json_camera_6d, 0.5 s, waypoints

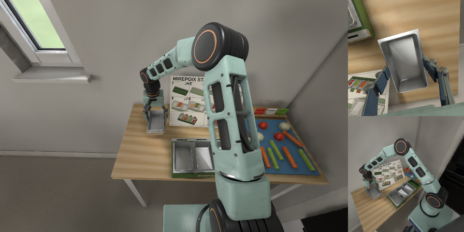R -98 15 816, 0 67 74, -100 2 -2, 86. Base. Camera 1580, 0 -67 -74
{"arm": {"position": [-0.098, 0.015, 0.816], "rotation": [0.032, 0.744, -0.667, -0.999, 0.021, -0.025], "gripper": 0.086}, "base": [0.000, 0.000, 0.000]}

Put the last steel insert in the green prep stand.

{"arm": {"position": [-0.018, 0.029, 0.734], "rotation": [0.031, 0.741, -0.671, -1.000, 0.021, -0.023], "gripper": 0.078}, "base": [0.000, 0.000, 0.000]}
